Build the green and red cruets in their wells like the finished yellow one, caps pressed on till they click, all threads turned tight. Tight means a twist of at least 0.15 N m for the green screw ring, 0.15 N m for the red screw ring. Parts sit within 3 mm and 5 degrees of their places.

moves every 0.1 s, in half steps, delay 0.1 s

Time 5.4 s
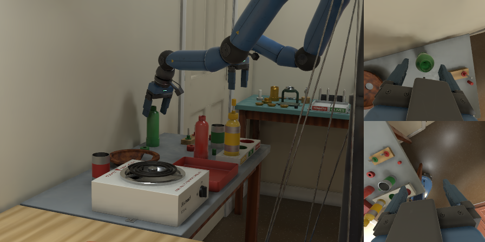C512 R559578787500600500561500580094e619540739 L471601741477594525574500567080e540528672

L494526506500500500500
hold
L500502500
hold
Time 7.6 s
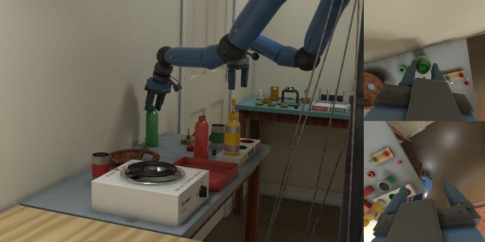C512 R559578787500600500561500580094e619540739 L469596743477594526574500567041e539528672

hold
hold
L504492495500500500507
L508486490500500500529
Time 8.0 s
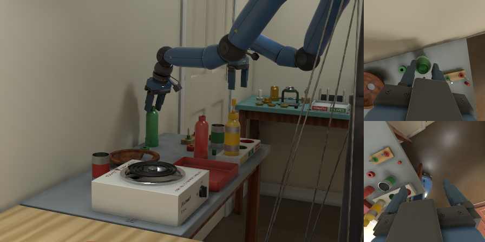C512 R559578787500600500561500580094e619540739 L469596743477594526574500567043e539528672

L514480485
L518472480500500500516
L515476482
L509484488
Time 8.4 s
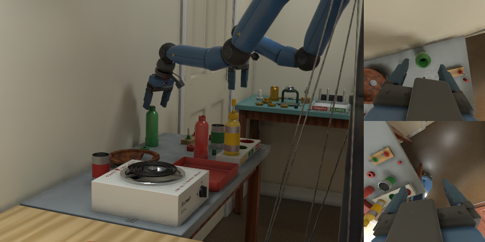C512 R559578787500600499561500580094e619540739 L472591740477594526574500567080e543531669

L504492495
L502498499
hold
hold
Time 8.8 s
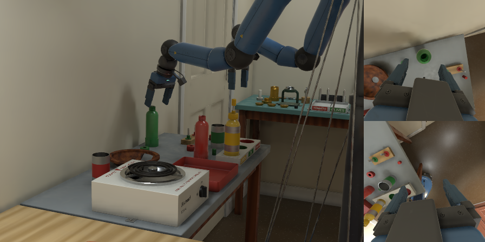C512 R559578787500600500561500580094e619540739 L473589738477594526574500567080e544532667

L498510501
L494524506
L491538508
L486548511500502500500
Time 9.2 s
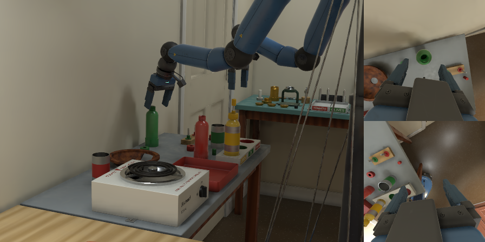C512 R559578787500600500561500580094e619540739 L473591738477594525574500567080e543532668

L484554512
L487552513
L489540509
L494526506
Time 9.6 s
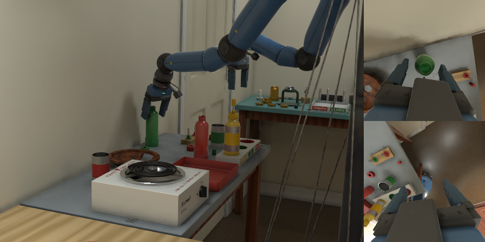C512 R559578787500600500561500580094e619540739 L470603741477594525575500567080e538527672

L498512504
hold
hold
L501500497498500501463
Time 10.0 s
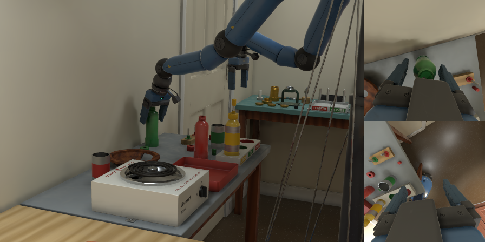C512 R559578787500600500561500580094e619540739 L468607742477594526575500567080e536524675

hold
L500500500500500500500
hold
hold
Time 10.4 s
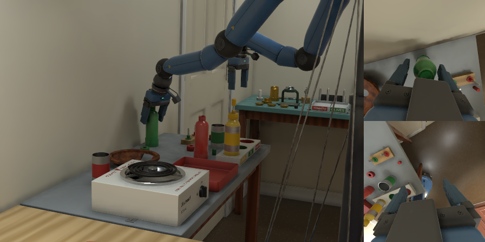C512 R559578787500600500561500580094e619540739 L469607742477594525575500567067e536524675

hold
L502498499
L502490499
L500476500
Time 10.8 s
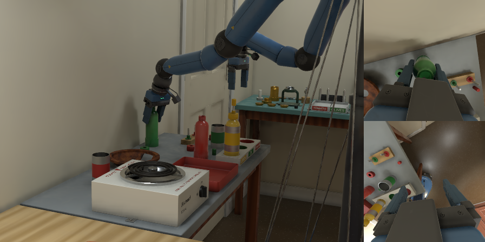C512 R559578787500600500561500580094e619540739 L469607742477594525575500567052e536525675

L498458501
L500448500
L502456499
L500470500
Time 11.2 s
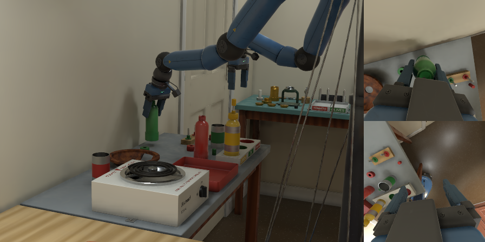C512 R559578787500600499561500580094e619540739 L469599742477594525575500567052e538527673

L500486500
hold
L500498500
hold
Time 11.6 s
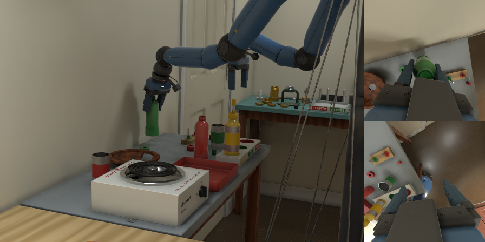C512 R559578787500600500561500580094e619540739 L469596742477594525575500567052e539527672

hold
hold
L511496496499500498500
L527492491496502498500
L548486483494504494500
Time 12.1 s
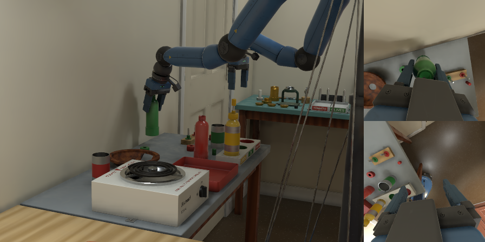C512 R559578787500600500561500580094e619540739 L469595742478594525575500567052e539528672

L569480476489506490500
L587478470487508489500
L595476467486508488500
L598480465488508488500
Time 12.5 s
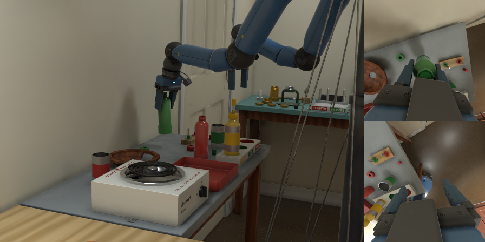C512 R559578787500600499561500580094e619540739 L481592738483597520577500564052e547534667

L599484467489508490500
L599490467492508495500
L599492467497510499500
L599498467500510500500
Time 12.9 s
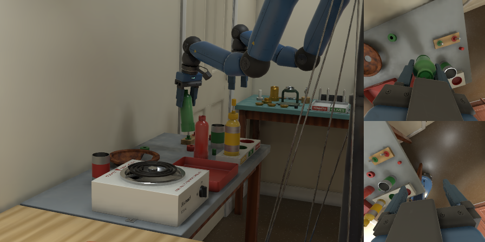C512 R559578787500600499561500580094e619540739 L505588730491599512581500559052e558540659

L599504467500508500500
L598508470504508502500
L597512471509508504500
L595516472513508506500
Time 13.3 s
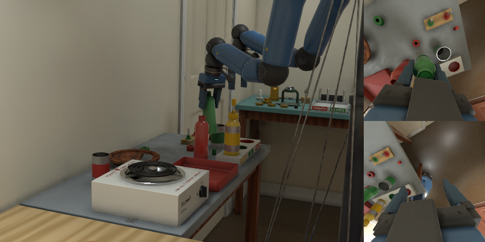C512 R559578787500600499561500580094e619540739 L526589723490599514585501553052e571545646

L591520474516508507500
L584520476516508507500
L573516478513508506500
L551512484509506504500
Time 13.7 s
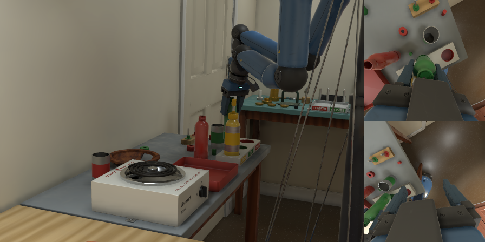C512 R559578787500600499561500580094e619540739 L546593717486596525588500548052e580545627

L532508491505504501500
L514504496503502501500
hold
hold
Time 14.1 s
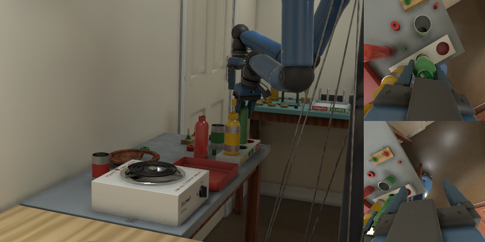C512 R559578787500600500561500580094e619540739 L554595715485594530589500545052e581544619

hold
L499500498500498500500
L498506497
L498514497
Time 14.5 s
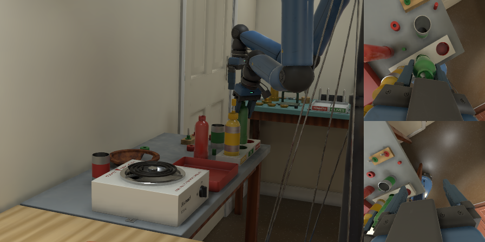C512 R559578787500600499561500580094e619540739 L554595715485594530589500545052e581544619

L501520497
L502524499
L500526500
L500526500
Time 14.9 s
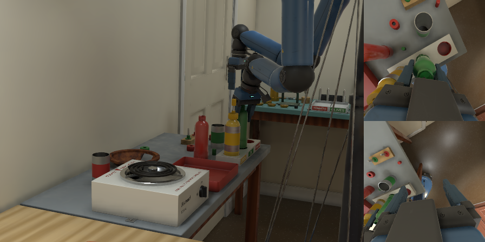C512 R559578787500600500561500580094e619540739 L554600714485594530589500546052e581544619

L502522499
L502510499
hold
hold
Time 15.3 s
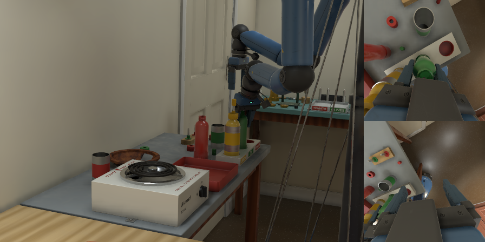C512 R559578787500600500561500580094e619540739 L554604714484594530589500546052e581544619

L499502498500500500518
hold
hold
hold
L500500500
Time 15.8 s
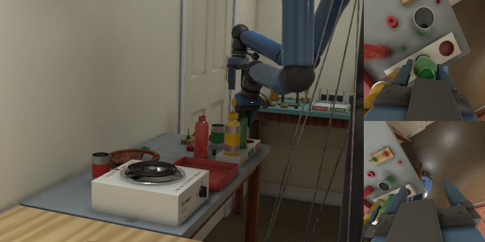C512 R559578787500600500561500580094e619540739 L554604714484594530589500546069e581544619

hold
hold
hold
L502488496
L505472492
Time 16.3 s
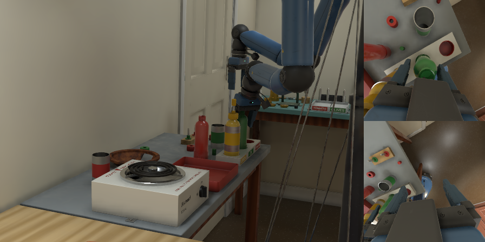C512 R559578787500600500561500580094e619540739 L554604714484594530589500546070e581544619

L509452483
L508436479
L506428483
L496430493499500498491
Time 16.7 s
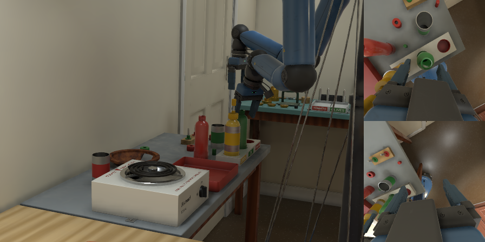C512 R559578787500600499561500580094e619540739 L555594711484594531589500546070e582544615

L467442522497498499500
L438456548497496499482
L424468564496496498500
L420476568496496498488
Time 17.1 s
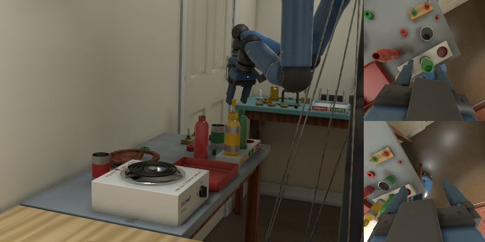C512 R559578786500600500561500580094e619540739 L547581716485594529588500547052e581545624

L418486569497496499500
L420498568497496499494
L424520564497496499500
L429542560497498499500
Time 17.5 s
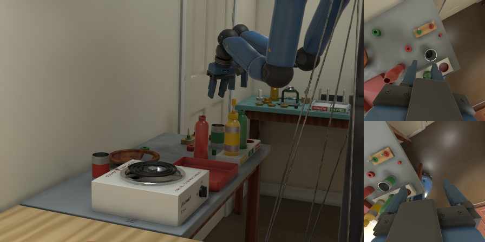C512 R559578787500600500561500580094e619540739 L529579732485595526587500550038e572545645

L436560554497496499500
L443572550497496499496
L449580544497496499500
L455582538497496499500
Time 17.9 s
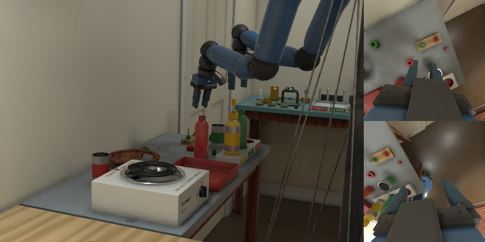C512 R559578787500600500561500580094e619540739 L516591742486596523586500552034e563541659

L465576532
L476568526
L488552514
L495534508
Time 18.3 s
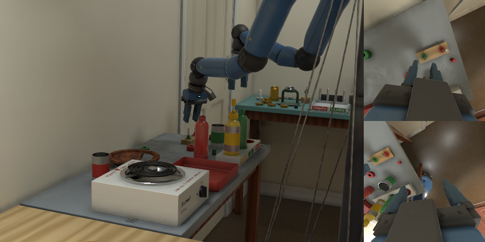C512 R559578787500600500561500580094e619540739 L507609750487597522585500553034e556535670

L499518503
hold
hold
hold
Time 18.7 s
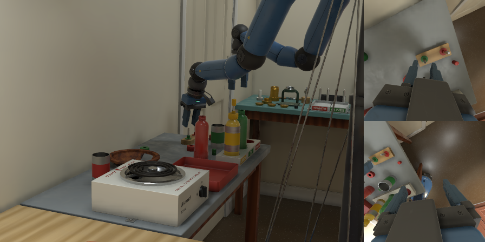C512 R559578787500600500561500580094e619540739 L507612751486597522585500553034e555534672

L501510502
L499520505
L497528506
L495532508
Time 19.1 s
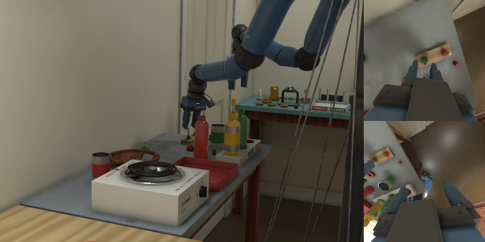C512 R559578787500600500561500580094e619540739 L507615752486597522585500553034e554533673

L495530508
L497522506
L499512503
hold
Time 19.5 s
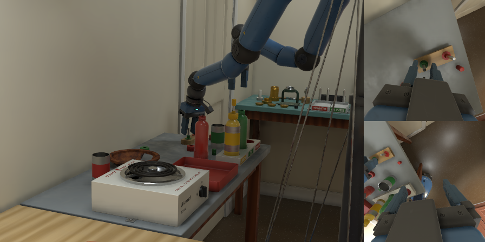C512 R559578787500600500561500580094e619540739 L506621753486597522585500553034e551530678

hold
L500500500499500498466
L500500500
L500498500500500500500
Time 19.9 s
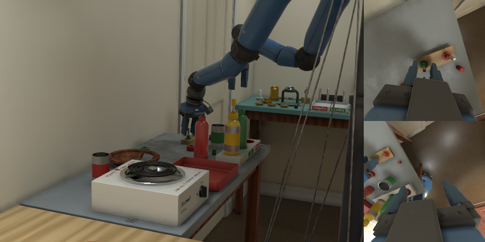C512 R559578787500600500561500580094e619540739 L506621753487597522585500553034e550529679

hold
hold
hold
L500498500
L500492500
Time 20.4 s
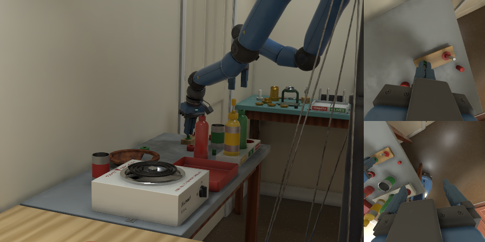C512 R559578787500600500561500580094e619540739 L506621753487597522585500553006e551529679

L500482500
L502472499
L502464499
L500466500
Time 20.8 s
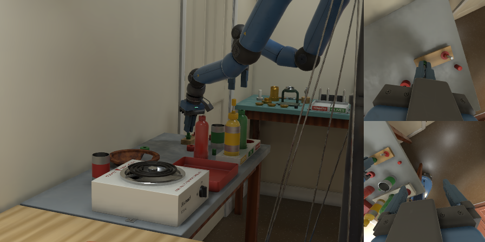C512 R559578787500600499561500580094e619540739 L506619753487597522585500553006e552531677

L499478498
L500490500
hold
L500500500
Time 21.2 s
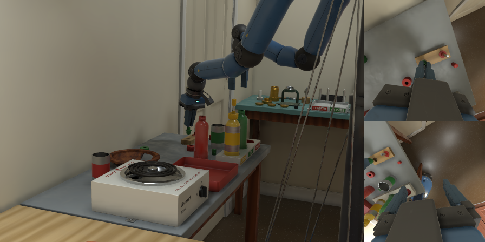C512 R559578787500600500561500580094e619540739 L506613753487597522585500553006e553532675

hold
L500496500
L505486497
L511472491500502500500
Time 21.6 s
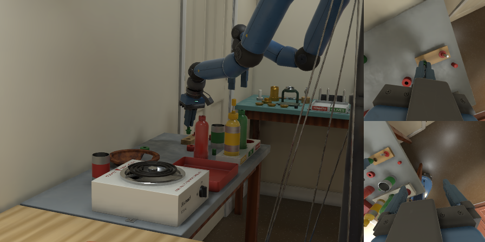C512 R559578787500600499561500580094e619540739 L506613753487597522585500553006e553532675

L519450484500506500500
L526426478500508500500
L533412474500508500500
L537404471500508500500
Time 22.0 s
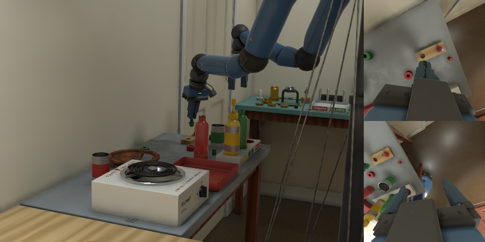C512 R559578787500600499561500580094e619540739 L510602750487597522587500550006e557536668

L540402469500510500500
L543406467499510498500
L551414461499510498500
L558426452500510500500
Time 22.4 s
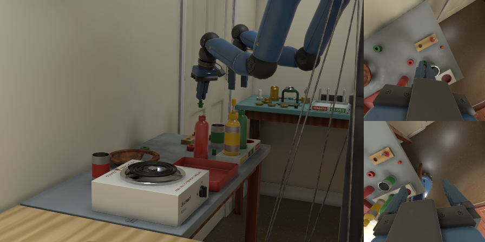C512 R559578787500600499561500580094e619540739 L518581743489596524590500544006e563540661

L570452442498510501500
L580478434497510499500
L585502431499510498500
L583520432500510500500
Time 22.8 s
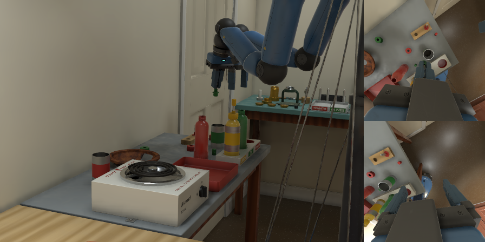C512 R559578787500600499561500580094e619540739 L531570733490596524592500538006e570544650

L577528438500510500500
L568530446499508498500
L549524462499506498500
L528514477
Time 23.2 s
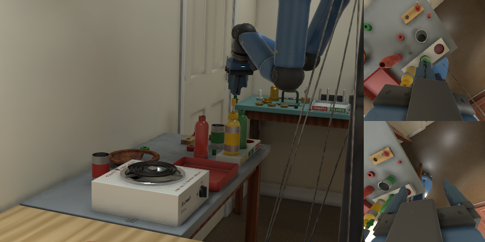C512 R559578787500600500561500580094e619540739 L550574718492597525595500531006e578546632

L513506490
hold
hold
hold
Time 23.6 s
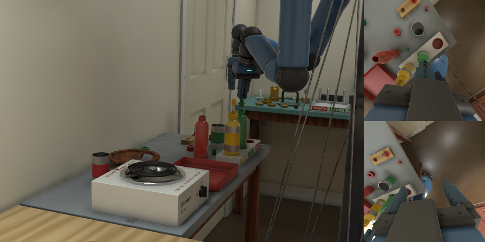C512 R559578787500600500561500580094e619540739 L554576714492597525596500530006e580545627

L500502500
L501506502
L501510502
L501514502
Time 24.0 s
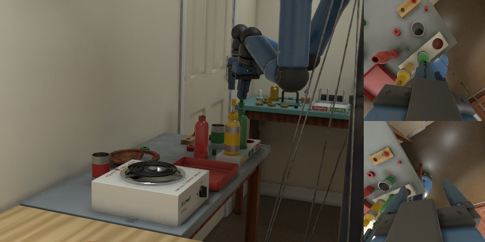C512 R559578787500600500561500580094e619540739 L554577715492597525596500530006e580545627

L500518500
L500518500
L500518500
L500516500
